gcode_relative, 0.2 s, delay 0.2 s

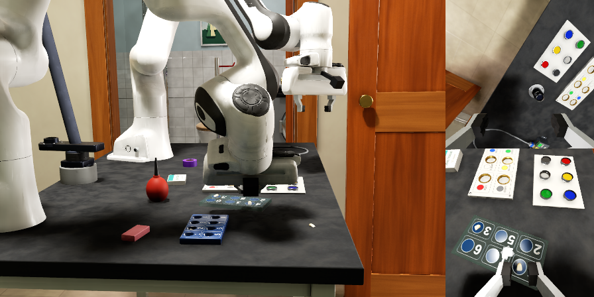R 528 -152 45, -18 63 -76, 96 27 0, 20. L 625 215 188, 0 -10 -100, -72 -69 7, 80. Camera 797 -1232 334, -29 94 -18, 96 29 -2

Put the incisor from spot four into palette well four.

T1 G91 G1 X-0.4 Y-0.7 Z-6.6 A0.0 B0.0 C-1.0 S12.9
